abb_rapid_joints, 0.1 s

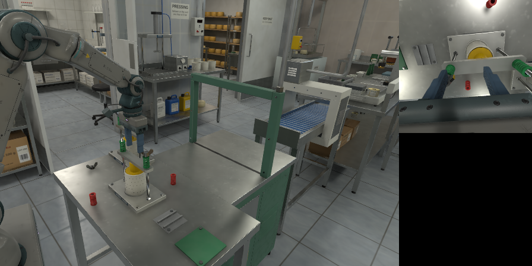R joints -24 22 -1 101 0 57 14, 513 192 243, 0 0 -100, -16 99 0, 63. Torso joints 534. Base. Camera 197 -613 663, 55 73 -40, 81 -59 4
MoveAbsJ [-24.1,21.9,-1.3,100.8,0.5,57.3,13.6], vmax, fine, tool0;
g_MoveTo 63.2;
Set_torso [534.4];
Set_base [0.0,0.0,0.0];

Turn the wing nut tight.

MoveAbsJ [-24.7,25.5,-0.8,95.1,0.6,59.4,14.5], vmax, fine, tool0;
g_MoveTo 62.7;
